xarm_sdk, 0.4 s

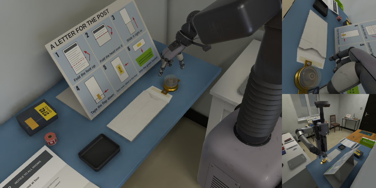R 489 -268 83, 0 0 -100, 37 93 0, 53, tips 13 -6 104, 13 84 105, 5 36 63, -9 33 55. Base. Camera -76 388 846, 52 -46 -72, -69 -72 -4
arm.set_servo_cartesian([488.9, -267.8, 83.1, -179.9, -0.1, 158.6])
arm.set_gripper_position(561)
arm.move_thumb(12.7, -5.7, 104.2)
arm.move_index(13.2, 84.1, 105.2)
arm.move_middle(5.3, 36.1, 63.0)
arm.move_ring(-8.6, 33.4, 55.2)
base.move(0.0, 0.0, 0.0)

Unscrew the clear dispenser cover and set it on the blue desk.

arm.set_servo_cartesian([488.7, -268.2, 76.5, -180.0, -0.1, 158.7])
arm.set_gripper_position(507)
arm.move_thumb(12.7, 0.3, 104.2)
arm.move_index(13.2, 78.1, 105.2)
arm.move_middle(4.9, 35.5, 63.7)
arm.move_ring(-8.6, 33.4, 55.1)
